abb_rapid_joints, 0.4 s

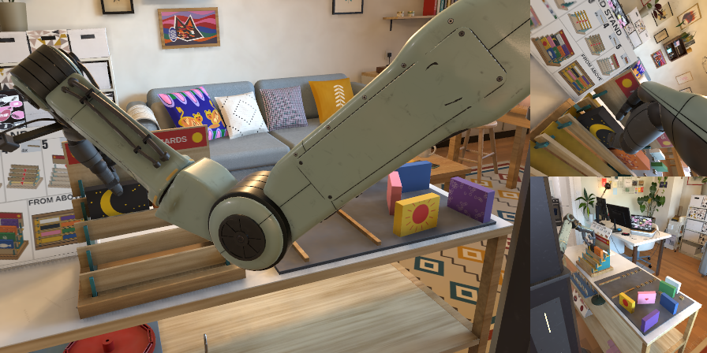R joints 48 40 85 -43 -99 22, 408 -582 199, -35 -8 -93, -6 -99 11, 17, tips 19 31 148, 20 82 150, 8 52 85, -13 47 75. Torso joints 594. Base. Camera 460 200 469, -40 -85 -35, -90 44 -4
MoveAbsJ [47.9,40.1,85.1,-43.1,-99.4,22.2], vmax, fine, tool0;
g_MoveTo 16.7;
Set_thumb [19.2,31.0,148.5];
Set_index [20.2,81.8,150.1];
Set_middle [8.4,51.7,85.2];
Set_ring [-13.2,47.5,75.3];
Set_torso [593.5];
Set_base [0.0,0.0,0.0];

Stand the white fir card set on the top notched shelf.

MoveAbsJ [47.9,41.9,86.2,-43.5,-101.6,20.2], vmax, fine, tool0;
g_MoveTo 17.8;
Set_thumb [19.3,30.5,148.5];
Set_index [20.2,82.3,149.5];
Set_middle [7.9,52.0,89.2];
Set_ring [-13.2,48.7,78.7];
Set_base [-0.2,0.0,0.0];
